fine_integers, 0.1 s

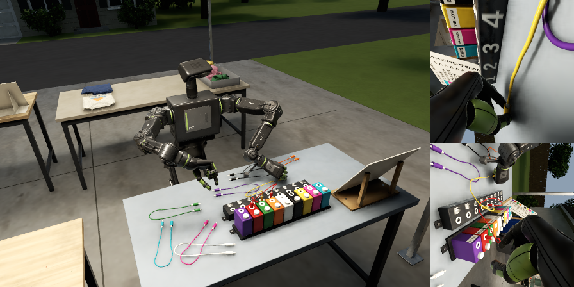R 690 -152 217, 64 27 -72, -38 92 1, 12, tips 15 28 124, 15 66 125, 7 43 74, -10 40 66, -22 39 59. L 541 308 13, -13 75 -65, -98 -18 -1, 1, tips 15 -35 124, 16 -58 126, 7 -44 69, -10 -41 61, -21 -40 55. Base. Camera 1576 -479 935, -81 32 -49, 39 92 -4
69009,-15156,21744,-4621,23334,1947,1223,1536,2757,12419,1532,6646,12535,663,4313,7362,-1023,4024,6593,-2182,3852,5910,54070,30813,1330,-18800,15577,8588,116,1461,-3496,12446,1592,-5822,12607,657,-4404,6899,-967,-4134,6116,-2098,-4008,5498,0,0,0

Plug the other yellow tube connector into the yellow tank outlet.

69052,-15141,21723,-4625,23343,1932,1148,1551,2768,12419,1512,6614,12499,658,4322,7382,-1028,4014,6588,-2127,3892,5834,54019,30889,827,-18797,15604,8597,14,1678,-3964,12344,1671,-5281,12420,656,-4404,6910,-974,-4131,6136,-2132,-4004,5424,2,0,-2
